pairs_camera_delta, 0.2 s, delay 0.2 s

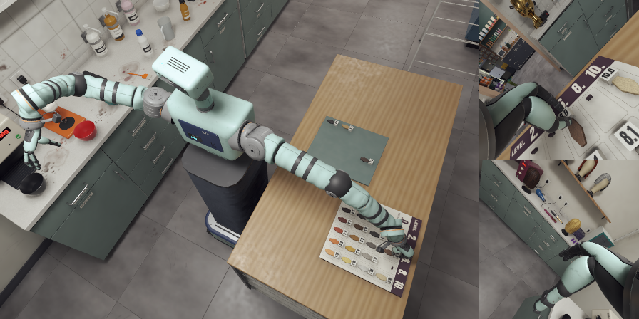R -648 -13 1007, 12 49 86, -48 79 -39, 81, tips 13 -10 103, 18 89 104, 3 90 105. L 634 384 1193, 6 49 87, -87 -41 29, 6, tips 13 -26 105, 13 -51 106, 6 -37 53. Base. Camera 2213, -12 -50 -86

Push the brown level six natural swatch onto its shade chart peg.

R: position x=+0 y=+0 z=+0 | L: position x=+1 y=+5 z=+8 rotation rx=+0.0 ry=+0.0 rz=-0.1 grip=-6 thumb thumb_x=+1 thumb_y=-15 thumb_z=-5 index index_x=+2 index_y=+14 index_z=-5 middle middle_x=+0 middle_y=+0 middle_z=+0 | base forward=+0 left=+0 turn_left=+0.0
